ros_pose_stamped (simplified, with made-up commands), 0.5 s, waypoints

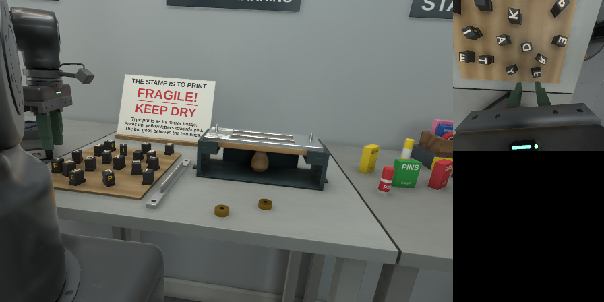R 461 217 60, -1 0 -100, -99 -12 1, 27. Base. Camera -85 -207 251, 95 8 -31, 10 -99 6
pose: {position: {x: 0.4610, y: 0.2170, z: 0.0601}, orientation: {x: 0.748, y: -0.664, z: -0.002, w: 0.003}}
gripper: {position: 0.0275}
base: {forward: 0.0000, left: 0.0000, turn_left: 0.000}

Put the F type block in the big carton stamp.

pose: {position: {x: 0.4389, y: 0.1975, z: 0.0519}, orientation: {x: 0.757, y: -0.653, z: -0.001, w: 0.003}}
